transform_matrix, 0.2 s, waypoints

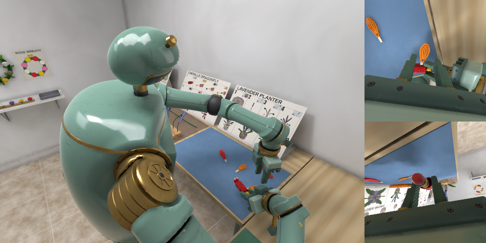R 432 -51 66, -14 79 -59, -98 -19 -1, 26. L 488 -32 130, 1 2 -100, -5 -100 -2, 37. Base. Camera 114 -490 688, 14 85 -51, 98 -18 -2
right matrix: 0.118 -0.982 -0.145 0.432 -0.582 -0.186 0.791 -0.051 -0.805 -0.009 -0.594 0.066; gripper: 0.026
left matrix: 0.999 -0.047 0.007 0.488 -0.048 -0.999 0.021 -0.032 0.006 -0.022 -1.000 0.130; gripper: 0.037
base: 0.000 0.000 0.000

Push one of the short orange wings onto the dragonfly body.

right matrix: 0.126 -0.980 -0.155 0.431 -0.579 -0.200 0.790 -0.050 -0.805 -0.010 -0.593 0.066; gripper: 0.025
left matrix: 0.999 -0.046 0.006 0.488 -0.046 -0.999 0.018 -0.031 0.005 -0.018 -1.000 0.130
base: 0.004 0.001 -0.035
